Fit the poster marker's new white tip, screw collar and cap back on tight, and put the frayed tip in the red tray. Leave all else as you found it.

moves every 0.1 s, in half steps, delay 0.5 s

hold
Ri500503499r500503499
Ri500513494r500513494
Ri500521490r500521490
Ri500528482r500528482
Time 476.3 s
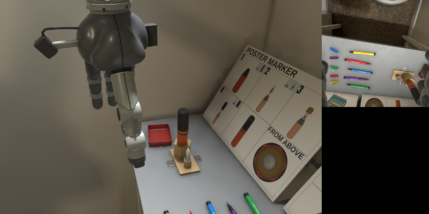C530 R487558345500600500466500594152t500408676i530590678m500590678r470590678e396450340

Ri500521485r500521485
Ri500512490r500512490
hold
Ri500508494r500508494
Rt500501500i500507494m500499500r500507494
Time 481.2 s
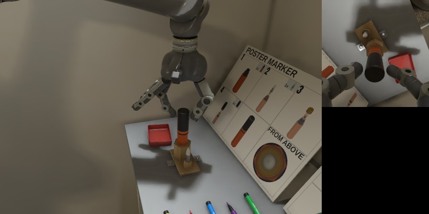C530 R518592403500600500405500533029t500470674i530623659m500523675r470623659e421504409

Rt500528489i500492505r500492505
Ri500492505r500492505
R500502500500490500500i500492505m500460480r500492505
R500502500500450500500i500492505r500492505
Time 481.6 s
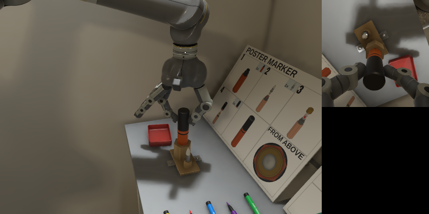C530 R518594402500600500405500530025t500474674i530616664m500521675r470616664e421505409

R500502500502408499500i500492505r500492505
R500502500500388500500i500492504r500492504
R500502500500384500500
R500502500500384500500
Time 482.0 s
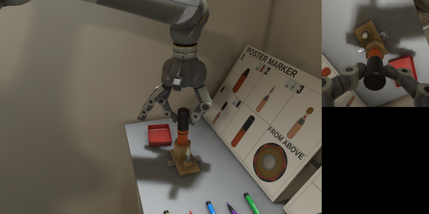C530 R518594402500600500404500527024t500474674i530607670m500522675r470607670e421505409

R498502501500384500500i500497501r500497501
R498502501500384500500
R498502501501384502500
R498502501501384502500
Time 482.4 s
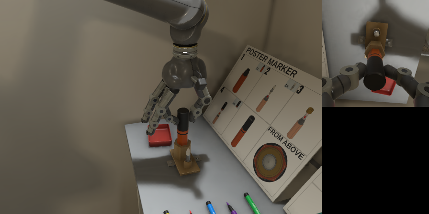C530 R518594402500600500408500462024t500474674i530599675m500522675r470599675e422498404

R499502498500384500500
R497502499500388500500
R499502498500390500500
R499502498500390500500e512486471
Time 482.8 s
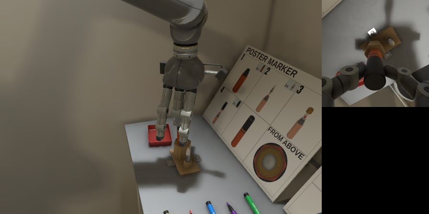C530 R518594402500600500471500404024t500474674i530595676m500522675r470595676e425491396

R499502498500390500500
R499502498500390500500
R499502498501392502500
R501502497499390503500
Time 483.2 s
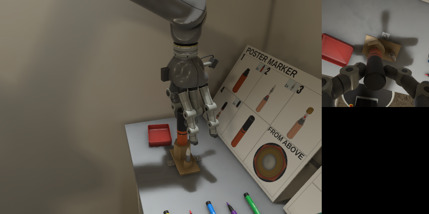C530 R518593403500600500555500417024t500474674i530595676m500522675r470595676e428486387

R501502497498390501500
R499502498500390500500
R499502498500390500500
R501502497500392500500
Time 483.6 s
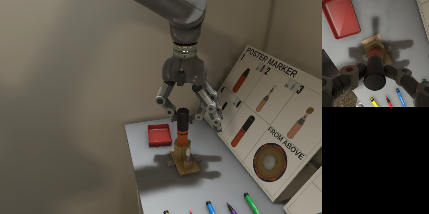C530 R518593403501600500599499486024t500474674i530595676m500522675r470595676e431482380

R501502497500392500500
R501502497498390501500
R499502498498390501500
R499502498500392500500
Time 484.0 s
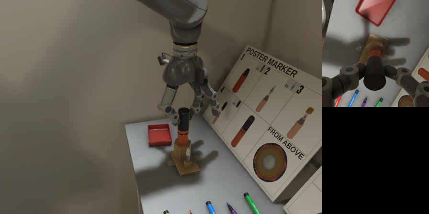C530 R518593403500600500569500573024t500474674i530595676m500522675r470595676e435480371

R501502497500394500500e511502478
R501502497500394500500
R502502499498396501500
R501502497498396501500t500526489m500461480
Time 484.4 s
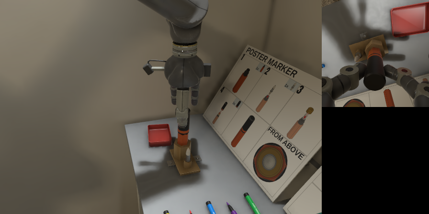C530 R518593403500600500492500600024t500474674i530595676m500522675r470595676e438480365

R501502497500396500500t500525490m500463482
R499502498500396500500t500521492m500468486
R500502500500424500500t500510497m500485495
R500502500500466500500t500499500m500499500
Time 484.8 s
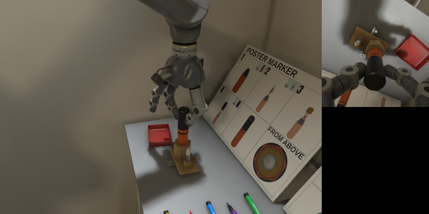C530 R518593403500600500422500563024t500474674i530595676m500522675r470595676e440481359

Rt500498500m500501500
R500502500500506500500t500498500m500502500
R500502500500538500500
R501502502500578500500
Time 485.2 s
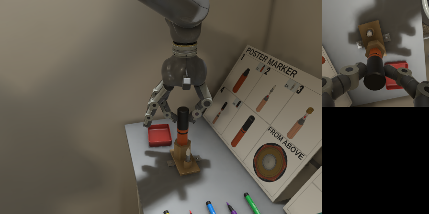C530 R518593402500600500400500496025t500474674i530595676m500522676r470595676e443481354

R500500500500600500500
R500498500500604500500
R502500499500604500500
R502500499500604500500
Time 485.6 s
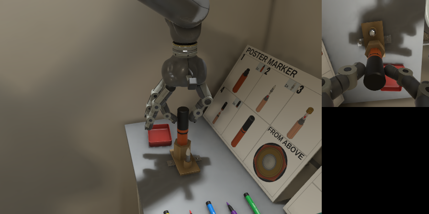C530 R517593402500600500400500504030t500471674i530595676m500525676r470595676e442481355

R500500500500604500500
R500500500500606500500
R500500500500608500500
R502500499500608500500e485500537
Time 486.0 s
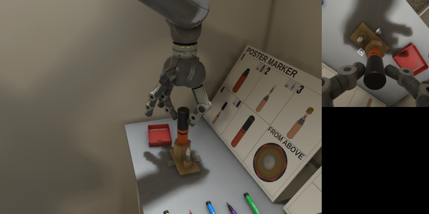C530 R518593403500600500433500574031t500471674i530595676m500525676r470595676e440481360

R502498499498608501500
R500498500498608501500
R499500498500608500500
R499502498500608500500
